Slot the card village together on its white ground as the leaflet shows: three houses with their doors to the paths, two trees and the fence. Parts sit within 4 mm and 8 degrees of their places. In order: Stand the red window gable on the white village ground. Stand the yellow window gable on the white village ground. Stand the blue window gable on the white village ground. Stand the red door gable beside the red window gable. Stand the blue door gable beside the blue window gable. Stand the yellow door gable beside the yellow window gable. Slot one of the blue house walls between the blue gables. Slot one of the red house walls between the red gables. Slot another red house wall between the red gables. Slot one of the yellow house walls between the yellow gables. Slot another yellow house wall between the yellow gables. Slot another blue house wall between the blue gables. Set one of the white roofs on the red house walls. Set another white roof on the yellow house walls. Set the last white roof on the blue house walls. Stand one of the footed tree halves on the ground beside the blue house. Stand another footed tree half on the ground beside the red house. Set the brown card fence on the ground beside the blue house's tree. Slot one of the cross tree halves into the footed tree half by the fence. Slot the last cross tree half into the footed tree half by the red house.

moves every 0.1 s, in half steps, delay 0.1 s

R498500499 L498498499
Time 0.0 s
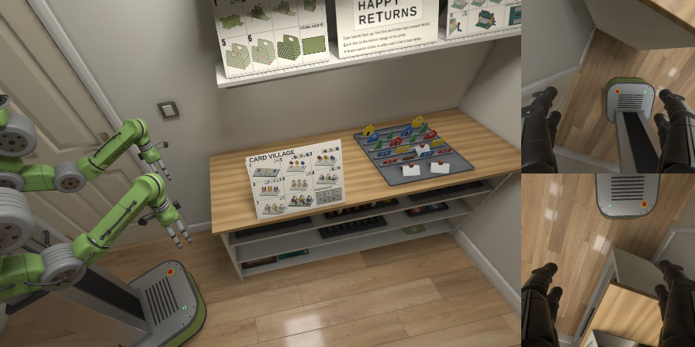C546 R397696368500600500444500583126t518426647i518574647m482574647r482426647e343651315 L355696449500600500556500417126t518574647i518426647m482426647r482574647e296651404

R498494499 L498494499
R498480499e500482500 L498480499e500482500
R498462499e500464500 L498462499e500466500
R498450499e500454500 L499450497e500454500
R499450497e500454500 L499450497e500452500
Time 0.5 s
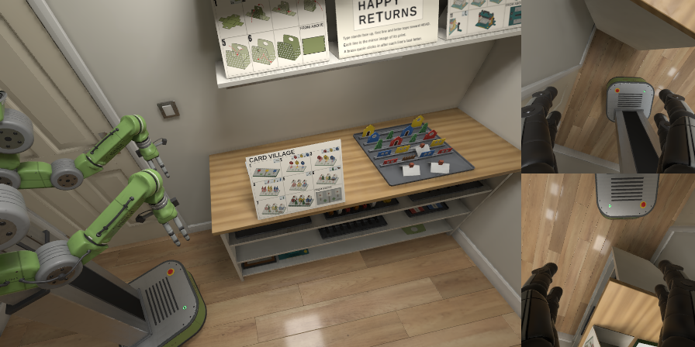C546 R397690368500600500444500583126t518426647i518574647m482574647r482426647e343647315 L355690450500600500556500417126t518574647i518426647m482426647r482574647e296647404

R499454497e500456500 L498454499e500454500
R498464499e500460500 L498466499e500462500
R498482499e498476499 L498482499e498478499
hold
hold
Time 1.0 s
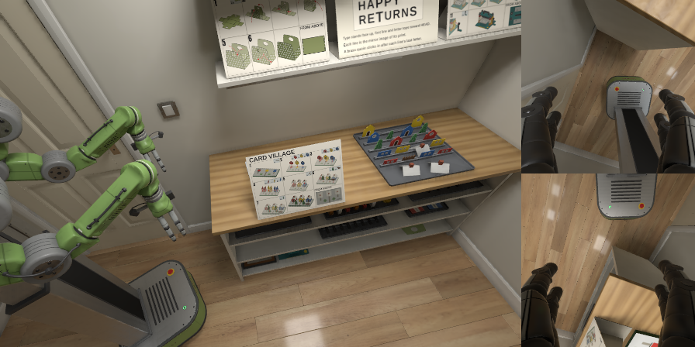C546 R397681367500600500444500583126t518426647i518574647m482574647r482426647e343636315 L355681449500600500556500417126t518574647i518426647m482426647r482574647e296637404

hold
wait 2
B500499501
B501497502
B501494504
B501490506
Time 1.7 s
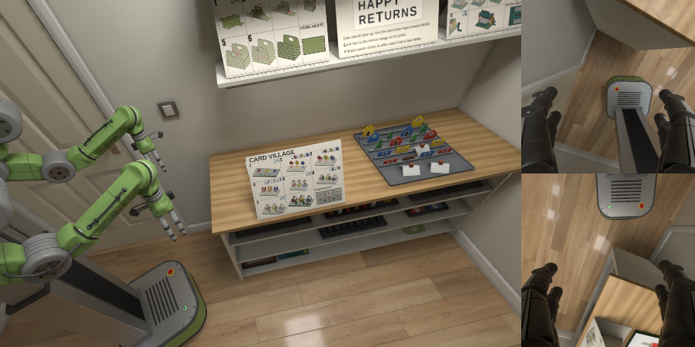C546 R397681368500600500444500583126t518426647i518574647m482574647r482426647e344636315 L355681449500600500556500417126t518574647i518426647m482426647r482574647e296637403

L502498496 B502487507
B503485509
B503482511
B503479513
B504477515
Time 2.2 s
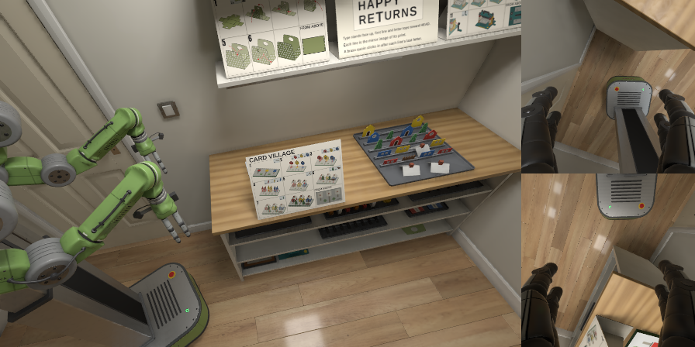C546 R401681365500600500442500581126t518426647i518574647m482574647r482426647e350636311 L357681446500600500558500419126t518574647i518426647m482426647r482574647e299637398

B505474516
B505471518
B505468519
B506466521
B507463523
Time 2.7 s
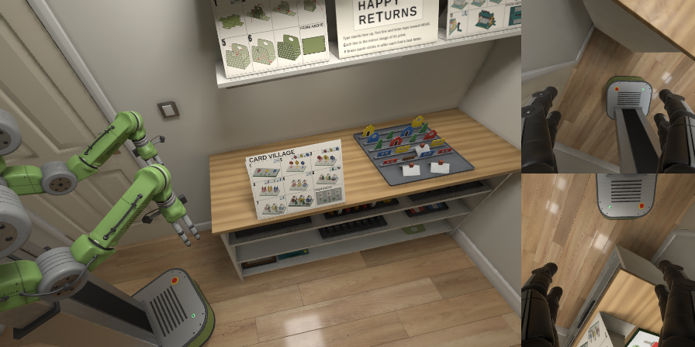C546 R410681361500600500436500577126t518426647i518574647m482574647r482426647e362636303 L361681438500600500563500423126t518574647i518426647m482426647r482574647e307637387

B507461524
B507459525
B508456527
B509454529
B509452530
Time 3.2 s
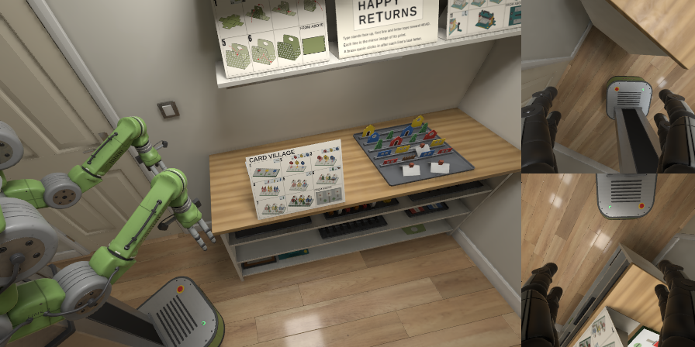C546 R424681355500600500430500571126t518426647i518574647m482574647r482426647e382636294 L368681428500600500570500429126t518574647i518426647m482426647r482574647e319637372

B509450531
B509447532
B510446533
B511444535
B511443536
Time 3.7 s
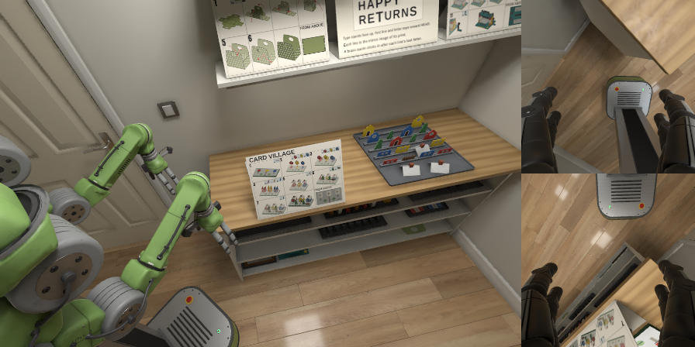C546 R443681350500600500422500562126t518426647i518574647m482574647r482426647e408636284 L378681416500600500578500438126t518574647i518426647m482426647r482574647e336637354

B511441537
B511439537
B512438538
B513437539
B513435540
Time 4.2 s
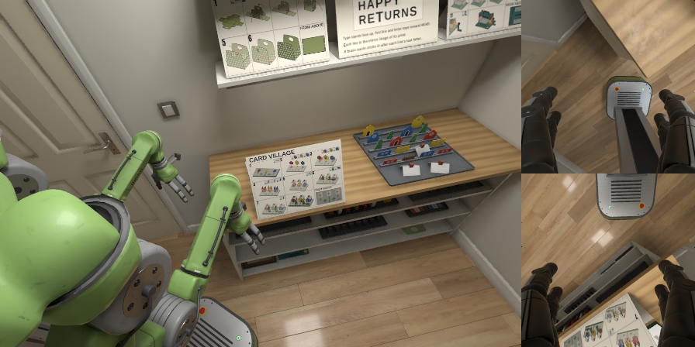C546 R465681347500600500414500551126t518426647i518574647m482574647r482426647e440636277 L392681403500600500586500449126t518574647i518426647m482426647r482574647e359637336

R501500502 B512434541
B513433542
B513433542
B513432542
B513431542
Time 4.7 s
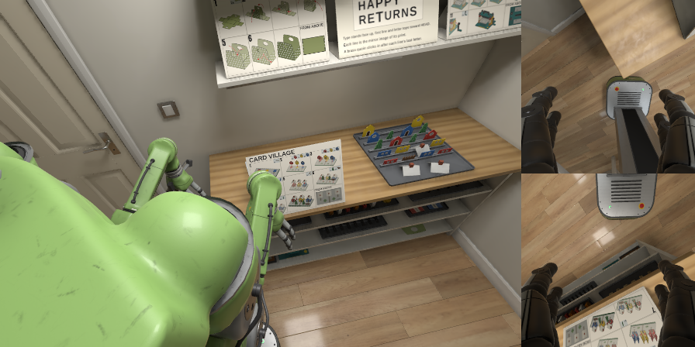C546 R490681348500600500407500536126t518426647i518574647m482574647r482426647e476636275 L409681391500600500593500463126t518574647i518426647m482426647r482574647e387637320

B514430543
B514431543
B514430543
B514430544
B514430544
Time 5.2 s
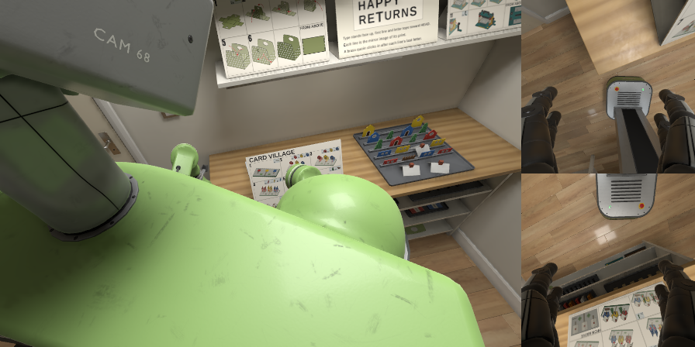C546 R516681353500600500402500521126t518426647i518574647m482574647r482426647e514636278 L429681382500600500598500479126t518574647i518426647m482426647r482574647e418637309

B514430543
B514430543
B513431543
B513431543
B513432542
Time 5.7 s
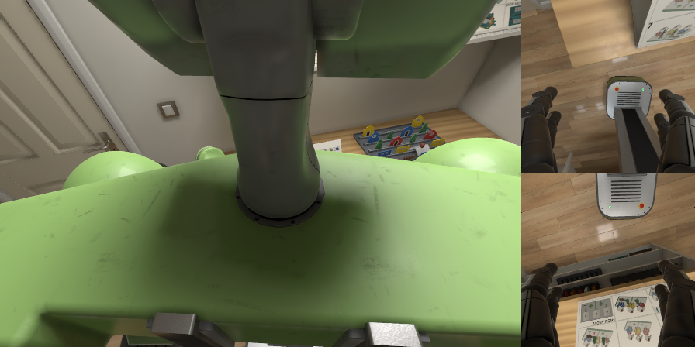C546 R541681362500600500400500505126t518426647i518574647m482574647r482426647e551636288 L451681377500600500600500495126t518574647i518426647m482426647r482574647e452637302

B514432542
B513433542
B513434541
B512435540
B512436539
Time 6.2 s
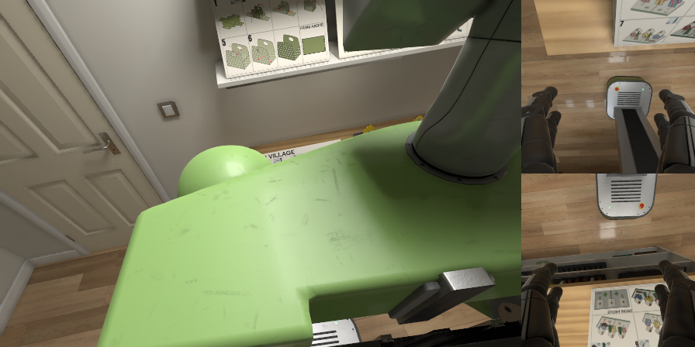C546 R563681374500600500401500489126t518426647i518574647m482574647r482426647e585636302 L472681375500600500599500511126t518574647i518426647m482426647r482574647e485637301

B512438539
B512439538
B512440537
B511442536
B511444535
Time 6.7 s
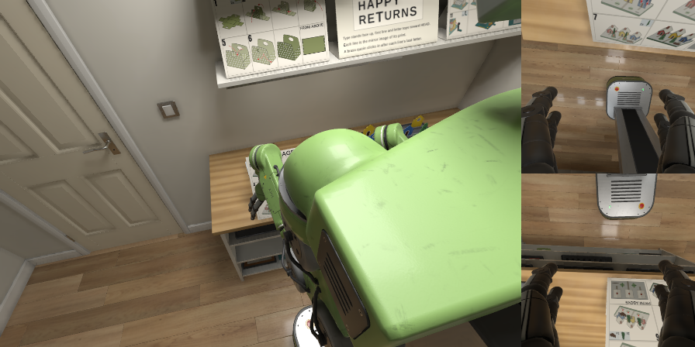C546 R582681388500600500403500474126t518426647i518574647m482574647r482426647e614636321 L491681375500600500597500526126t518574647i518426647m482426647r482574647e515637305

B510445534
B510447532
B509449531
B509452530
B508453529
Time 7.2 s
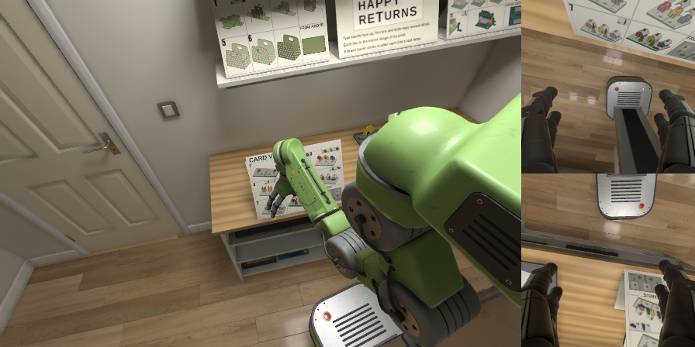C546 R596681403500600500407500462126t518426647i518574647m482574647r482426647e636636340 L508681379500600500593500538126t518574647i518426647m482426647r482574647e540637311

B508456528
B508458526
B507460525
B507462523
B506465522
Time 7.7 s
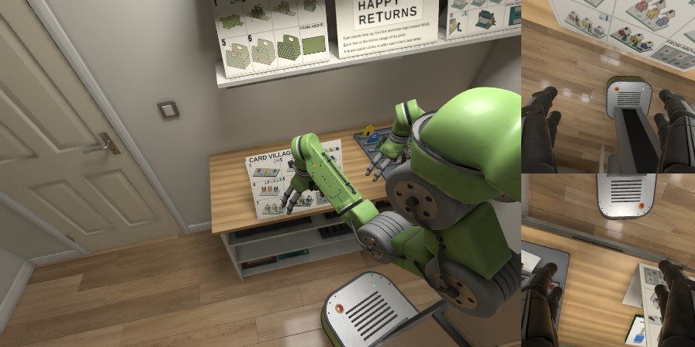C546 R606681416500600500412500453126t518426647i518574647m482574647r482426647e653636357 L521681383500600500588500547126t518574647i518426647m482426647r482574647e560637319

B506468520
B505470518
B505473516
B504476515
B504479514
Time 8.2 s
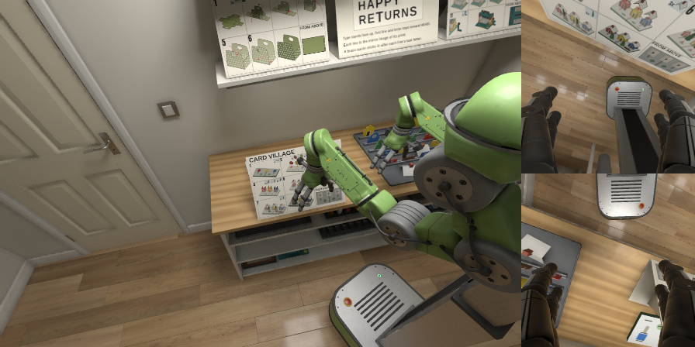C546 R613681426500600500415500447126t518426647i518574647m482574647r482426647e663636371 L530681387500600500585500553126t518574647i518426647m482426647r482574647e574637326

B503481512
B502484510
B502487508
B502490506
B501492504
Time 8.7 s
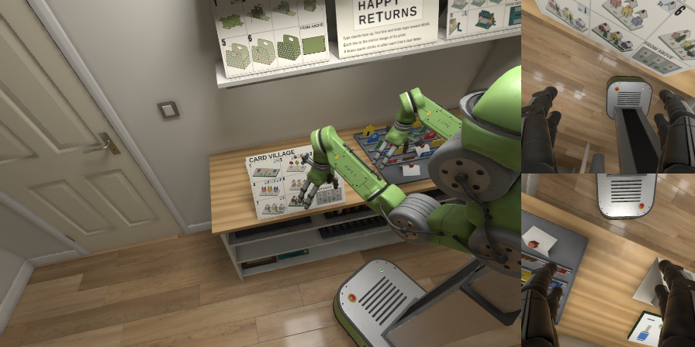C546 R616681432500600500418500443126t518426647i518574647m482574647r482426647e669636379 L535681389500600500582500557126t518574647i518426647m482426647r482574647e581637330

B501495503
hold
hold
hold
hold
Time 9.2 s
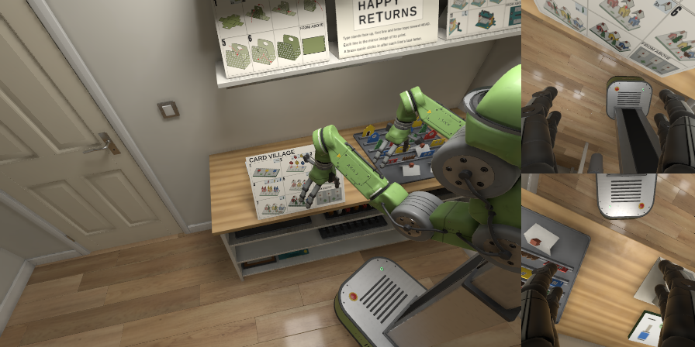C546 R617681433500600500418500442126t518426647i518574647m482574647r482426647e670636381 L536681390500600500582500558126t518574647i518426647m482426647r482574647e583637331

hold
hold
hold
hold
R502500501
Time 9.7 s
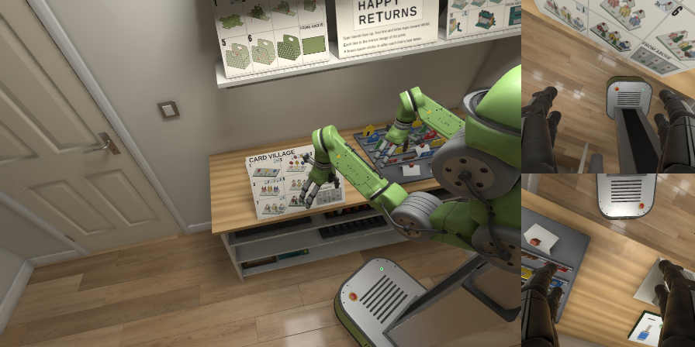C546 R617681433500600500418500442126t518426647i518574647m482574647r482426647e670636381 L536681390500600500582500558126t518574647i518426647m482426647r482574647e583637331

R508502511t500506500i500494500m500494500r500506500
R519504522t500512500i500489500m500489500r500511500
R531508539500494500500t500511500i500489500m500489500r500511500
R540512552500486500500t500509499i500490499m500490499r500510499
R550514563500480500500t500506500i500489500m500489500r500511500
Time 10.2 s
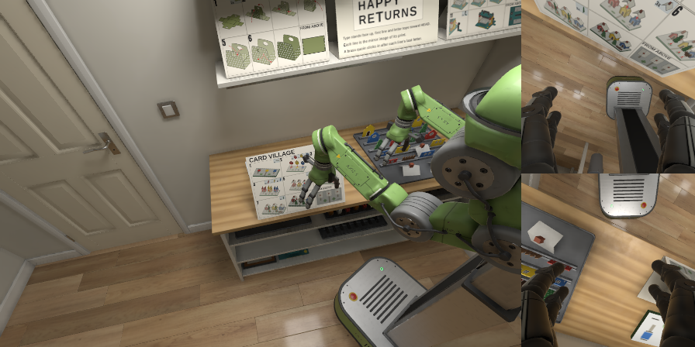C546 R620682438500600500419500441110t518437647i518563647m482563647r482437647e669636381 L536681389500600500582500558126t518574647i518426647m482426647r482574647e583637331

R557516571502476501500t500505500i500489500m500489500r500511500
R501500498500500500500t500505500i500488500m500488500r500512500
Rt500507500i500489500m500489500r500511500
R488494479t500508500i500489500m500489500r500511500
Rt500508500i500488500m500488500r500512500
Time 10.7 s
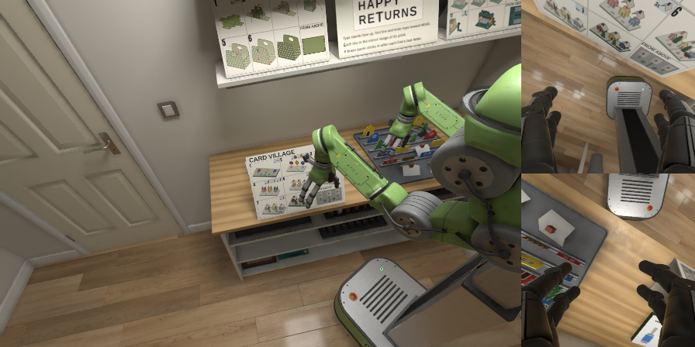C546 R625684445500600499424499435083t518447647i518546647m482546647r482454647e667637383 L536681390500600500582500558126t518574647i518426647m482426647r482574647e583637331

Rt500509500i500488500m500488500r500512500
Rt500509500i500488500m500488500r500512500
Rt500509500i500488500m500488500r500512500
Rt500511500i500487500m500487500r500513500
Rt500512500i500487500m500487500r500513500
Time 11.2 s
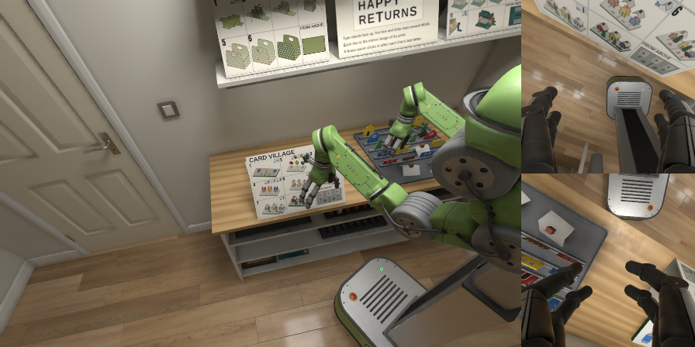C546 R625684445500600499424499435052t518461647i518529647m482529647r482471647e667637383 L536681390500600500582500558126t518574647i518426647m482426647r482574647e583637331

Rt500512500i500494500m500494500r500506500
Rt500512500i500494500m500494500r500506500
Rt500512500
Rt500506498i500488496m500488496r500512496
Rt500501500i500499500m500499500r500501500
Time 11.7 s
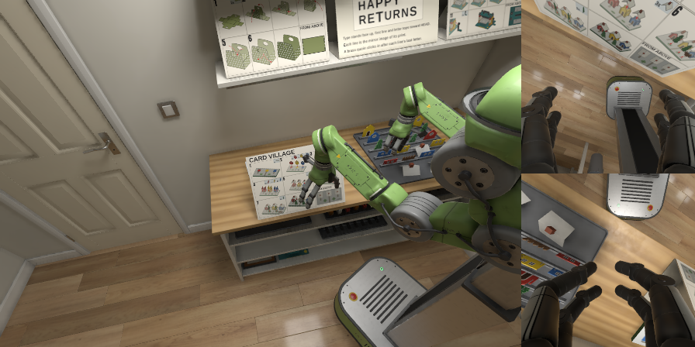C546 R625684445500600499424499435020t518480647i518516647m482516647r482484647e667637383 L536681390500600500582500558126t518574647i518426647m482426647r482574647e583637331

Rt500502500
Re499512502 Le500498500
hold
Ri500501500m500501500r500499500
R501492498
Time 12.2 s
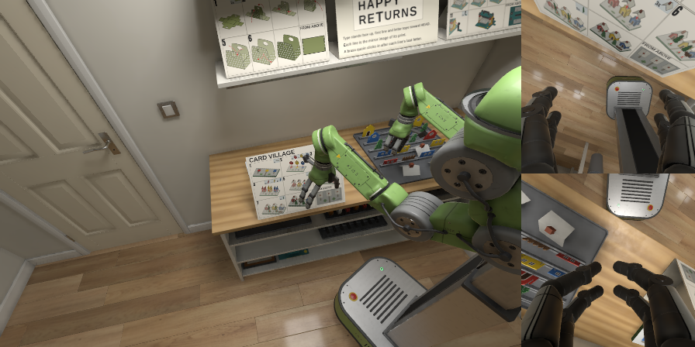C546 R625684445500600499424499435014t518485646i518515647m482515647r482485647e667638383 L536681390500600500582500558126t518574647i518426647m482426647r482574647e583636331

R503480499
R505474509
R511486534500498500500
R519502559500494500500
R527514579500484500500
